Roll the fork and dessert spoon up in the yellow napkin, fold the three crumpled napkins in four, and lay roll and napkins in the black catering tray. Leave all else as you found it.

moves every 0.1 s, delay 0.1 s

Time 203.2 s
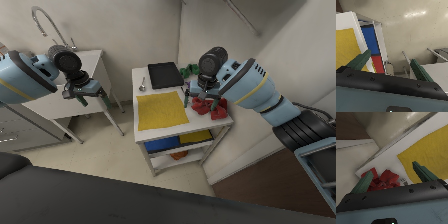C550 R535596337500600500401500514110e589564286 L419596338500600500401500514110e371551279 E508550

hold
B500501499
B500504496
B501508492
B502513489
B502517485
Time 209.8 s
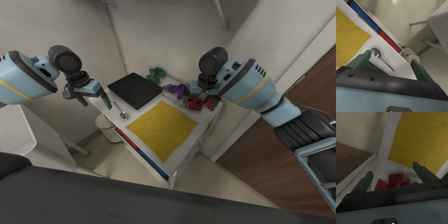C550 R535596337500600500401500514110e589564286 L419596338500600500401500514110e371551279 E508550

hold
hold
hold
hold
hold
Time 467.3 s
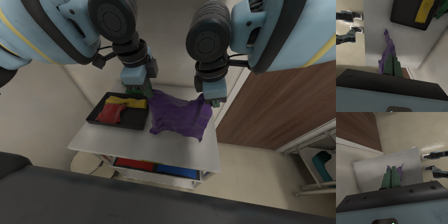C550 R538565313540591511488517402002e589504279 L485563321513598515514483597002e403525303 E508550

hold
hold
hold
hold
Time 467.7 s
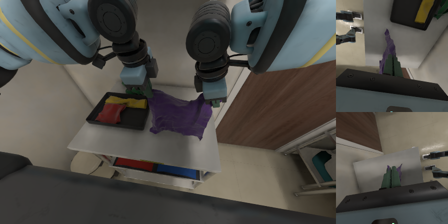C550 R538565313540591511488517402002e589504279 L485563321513598515514483597002e403525303 E508550

hold
hold
hold
hold
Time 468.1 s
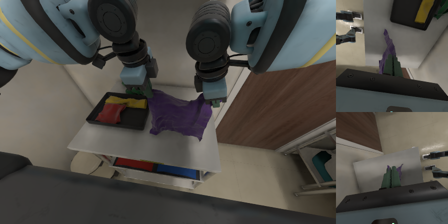C550 R538565313540591511488517402002e589504279 L485563321513598515514483597002e403525303 E508550

hold
R501504499 L499504500
R503509499 L498509500
R504514500499500500500 L497514501
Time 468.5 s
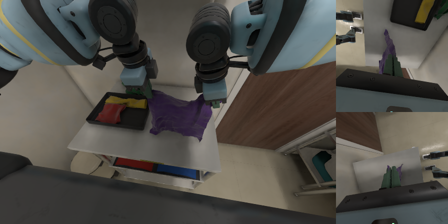C550 R539566312540591511488517402002e589504279 L485565321513598516514483597002e403525303 E508550

R505517501499500501500 L496517503499500500500
R505520502 L497521504
R504521504499499500500 L499522505499500500500
R503520509498500500500 L501521509499500501500e501507502
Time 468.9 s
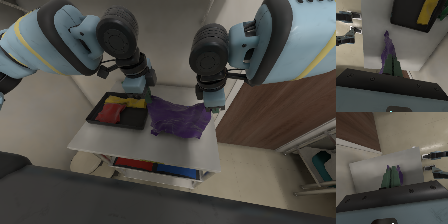C550 R541574313539591510488516402002e591508280 L484573322513598514514484598002e401529303 E508550

R502518513 L501518514498500501500
R503518517499500500500e496510506 L502517517
R503517520e495510506 L503517520499500500500
R503516521499500501500e496512506 L503517521499500500500
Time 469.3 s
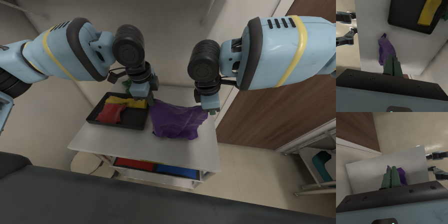C550 R542582319539592507488513402002e590514283 L484581328512599512515486598002e403533304 E508550

R504517521e495514507 L503518520
R503516521499500500500e493510506 L503515520500500500500
R503517519 L503516519
R503516518 L503516519499500500500
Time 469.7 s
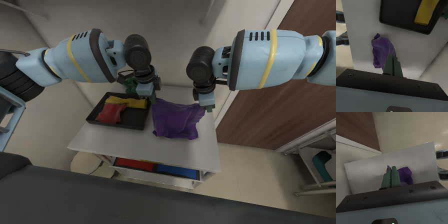C550 R543589328539592505487511401002e587519286 L486588337512599510514488598002e406537306 E508550

R503516518 L503516519
R503516519 L503516519
R503516519499500500500 L503516519
R503516519 L502516519500500500500
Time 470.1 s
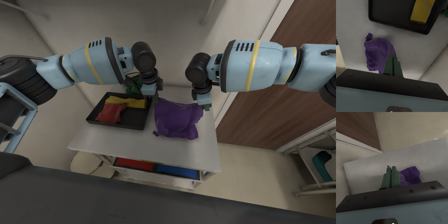C550 R545596337539592505487511401002e584525288 L487595346512599509514489598002e411541308 E508550

R503517519 L502516518
R503516519 L503517518
R503516518 L503517518
R503515516 L503515516
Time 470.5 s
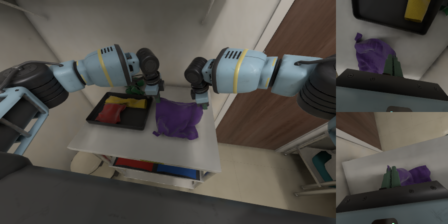C550 R546603345538592504487510401002e580531291 L488602354512599509514489598002e415545309 E508550

R502513514 L502513514
R502510510 L501509511
R502507507 L501507507
R501504504
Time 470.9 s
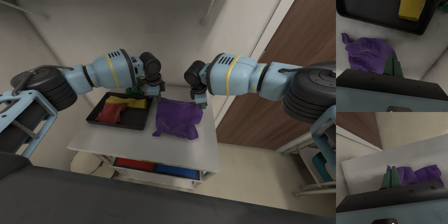C550 R547609350538592504487510401002e576537292 L489607359512599509514489598002e420548310 E508550

R500501501 L500501501
hold
hold
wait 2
R500496502501500500500e498494500 L500498502
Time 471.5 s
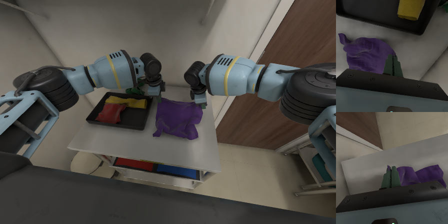C550 R547609351538592504487510401002e575537292 L489608360512599509514489598002e420549310 E508550

R501492505 L501495504501500500500
R501487508502499500500 L501493507502500500500
R501486510503499500500 L501493510503500499500
R502484513504499499500 L502492513504500499500e503493501
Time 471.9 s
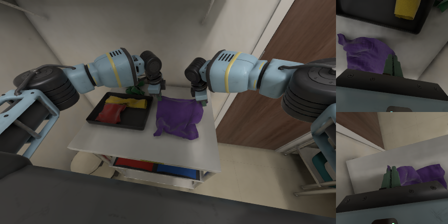C550 R547605353539592507487513402002e575535292 L489606362512599511514487598002e421548310 E508550

R502485516504499499500 L502493515504500499500
R503489517505499499500 L502494517504500499500
R503494518505499499500 L503497518505500500500
R503498518506498499500 L503500519506500499500
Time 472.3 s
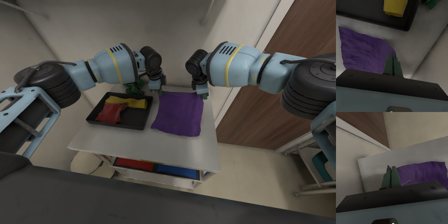C550 R548600359539591512488518402002e573533292 L490603368513598516514482597002e423546311 E508550

R503501519507498499500 L503502519507500499500
R503503520507498498500 L503504520507499499500
R503505521507498498500 L503506520508499499500
R504507520506499499500 L503508519507500499500
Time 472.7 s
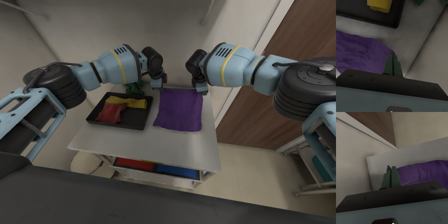C550 R549600369541588523492529405002e570535293 L492604378514595527513471595002e427547311 E508550

R503509517506499499500 L502508517506500499500
R502507513505499499500 L502506514505500499500
R501506509503499499500 L501505509
R501503505 L501502505
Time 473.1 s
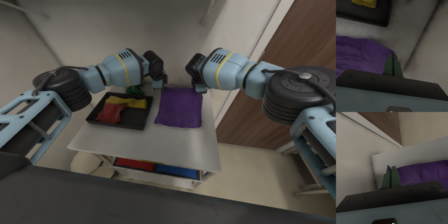C550 R551604375542586530493536407002e566540293 L493608384516593534512464592002e430550311 E508550

L500501501501500500500
L500500500
hold
L500500500
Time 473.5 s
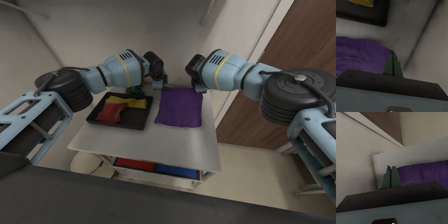C550 R551604376542586530494536407002e565541294 L493608385516592535512463592002e430550311 E508550

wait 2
R499500497501500500500e504494499 L499500497
R498501493502500500500e509491499 L499500492501500500500
R497501489502500500500e514490498 L498500487503500500500e485495499
R497502485503499500500e516489498 L497500484503500500500
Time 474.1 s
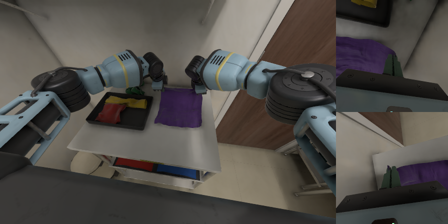C550 R550604374542585532494538408002e567538293 L493608383516592536512462592002e428550311 E508550

R496502482504499500500 L497501481504499500500
R495503479504500500500 L497502479504499500500
R495505478503500500500 L496503478504500500500
R496504479503499499500 L495502478504500500500
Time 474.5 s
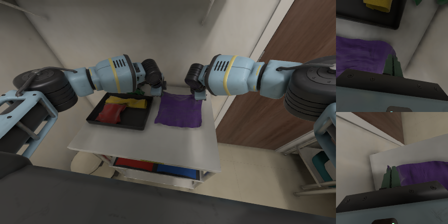C550 R549606366542583538494544410002e574534292 L491609374515589542511456589002e420549310 E508550

R495506479504499499500 L496504478504500500500
R495506479504500499500 L496505478504500499500
R496507479503500499500 L496507479503500499500
R495509479503499500500e504497499 L496508479503500500500
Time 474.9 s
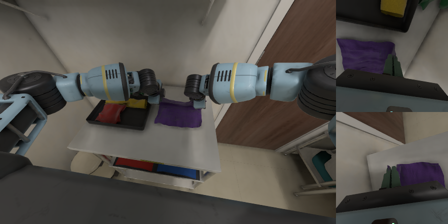C550 R547608357543580543496549413002e579532291 L489611365516586548511450586002e412550308 E508550

R495511479503499500500e503497499 L496509479504500500500
R495511480503499499500e501501500 L496510480504500499500
R495512481503500499500e498503501 L496511480503500499500
R495513482503500499500 L496512481502499500500
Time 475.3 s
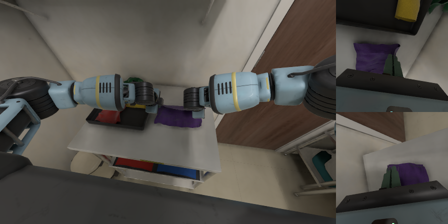C550 R544612348543577547498553415002e581531291 L487614355517583552510446583002e406552306 E508550

R496514482 L496514482502499500500e494506497
R496515483502499500500 L496515483502500500500
R496515486 L497514485
R497514489 L498514488501500500500
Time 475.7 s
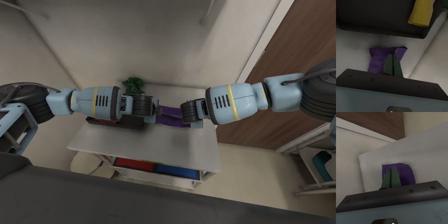C550 R543619340543575550498556417002e580533291 L486620347517582555510443582002e404555304 E508550

R498511492 L499511492
R498508494 L499508494
R499504497 L499504497
hold
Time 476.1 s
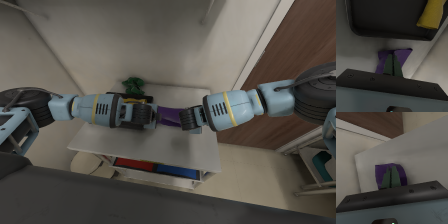C550 R542623337543575550499556417002e579536291 L485624344517582555509443581002e403559303 E508550

hold
R500500500500500500510 L500500500500500500510
R500500500500500500507 L500500500500500500507
R500500500500500500506 L500500500500500500506
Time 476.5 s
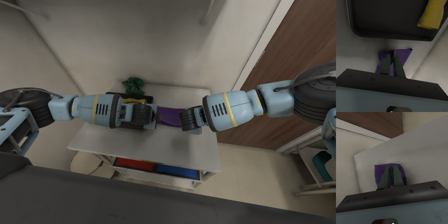C550 R542623337543575550498556417012e579537291 L485624344517582555509443581011e403559303 E508550

hold
hold
hold
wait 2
R498497497 L500497497
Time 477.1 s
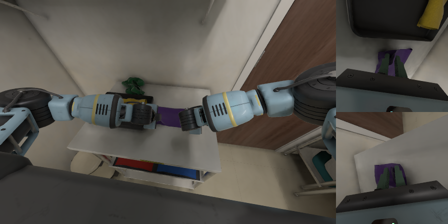C550 R542623337543575550499556417016e579537291 L485624344517582555509443581016e403559303 E508550

R495493494500500500505 L499493493500500500505
R494488491 L497488490
R493484488500500500506 L496483487500500500507
R494480485e499483498 L496478484
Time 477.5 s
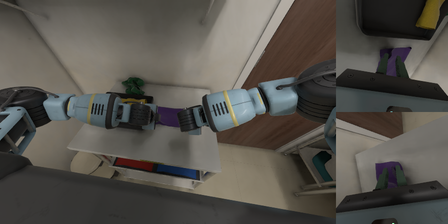C550 R540619334543575550498556417027e579535291 L484621340517582555509443581027e401558302 E508550

R496476484500500500503 L496474483500500499504
R497477487500500502500 L496476488498498499500
R498482490499501504500 L497481493496495498503e498488500
R499486493499501507500 L499484498495492497500e499490501
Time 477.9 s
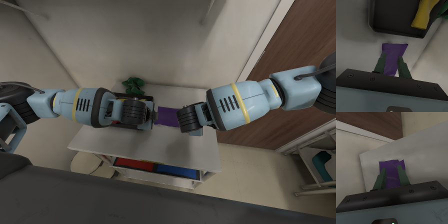C550 R538610328541576550497556417030e580528290 L483610335516582554507444583034e398553302 E508550

R500487493499500509503 L499487499493490496500e500493501
R500488493499500509500 L499488499492488495500e502494502
R501488493500500510500 L499487500493488495505
R503489493499500510500 L499488500493489495500
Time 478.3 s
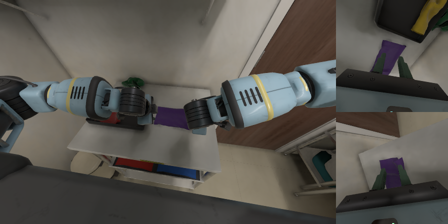C550 R538604325531581549490554417033e588523287 L482604334514586548490453588039e398549302 E508550

R504489494499500510503 L500488500493489495503
R505490494499500510500 L500490501492488495500
R506491494499500509500 L499491501493488496503
R507491494499500510500 L500491502493489496500
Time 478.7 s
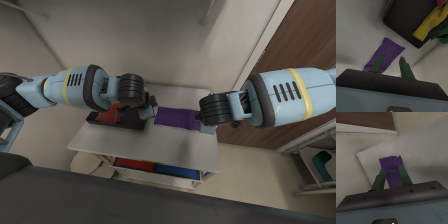C550 R540599322518586548482551416036e599522282 L482599334513590541471464589045e398548302 E508550

R509492494499500510503 L500491502493489495500
R511493495500500510500 L500492503493488495500
R511493495500500510500 L500494504492488495505
R511494495499500509500 L501494505492489495500
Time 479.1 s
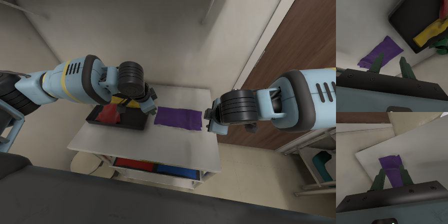C550 R544596319505588547475547415039e611523274 L482596335513594533453476585050e399547303 E508550

R513495495499500509503e525502478 L501495506493489495503
R514495495499500510500e526503475 L502496507493489495500
R515496495499500510500 L502497507493489496500
R515498496499500509500 L502498508494490496500
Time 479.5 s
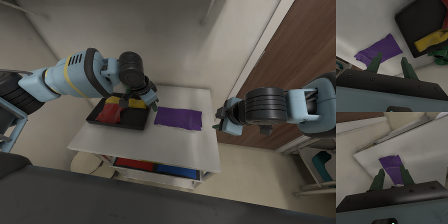C550 R550594317492588546468542415042e622524264 L482594338515596524438490578053e400547303 E508550

R513499497500500508500 L501498508495491496503
R510499498500500506500 L501499506496493497500
R507499499499500504503 L501500504497495498500
R504500500
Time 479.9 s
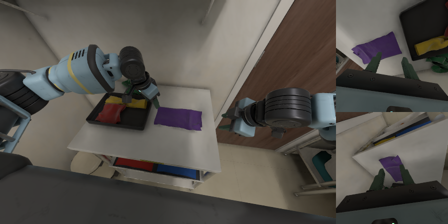C550 R555593316483587545464537414043e631528254 L483593341517597519429499570056e402548304 E508550

R501501500500500500500 L500500501
hold
L500500500
hold
hold
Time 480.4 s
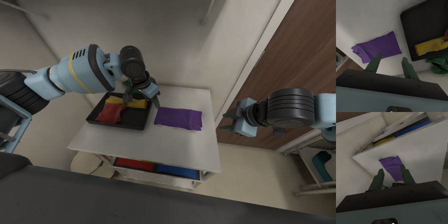C550 R556593316482587545464537414045e632529253 L483593341517597519428499569056e402548304 E508550

L504502501499498500500
L509504502498496501500
L514507504498494501500
L518509505497492501500e521499508
